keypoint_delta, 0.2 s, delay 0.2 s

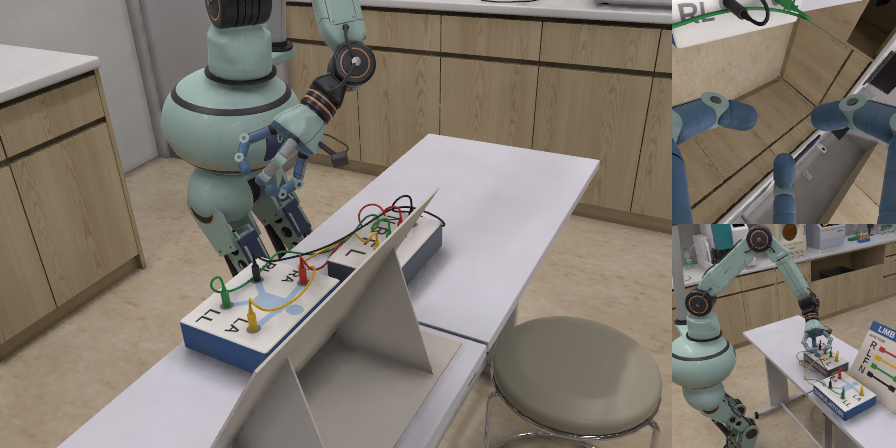R -163 476 993, -66 60 -45, -50 -80 -33, 44, tips 0 -30 133, 26 15 133, -26 15 133. Base. Camera 1417, -3 49 87, 100 6 0

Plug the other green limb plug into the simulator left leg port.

R528487586502505503497497500t500500500i500500500m500500500
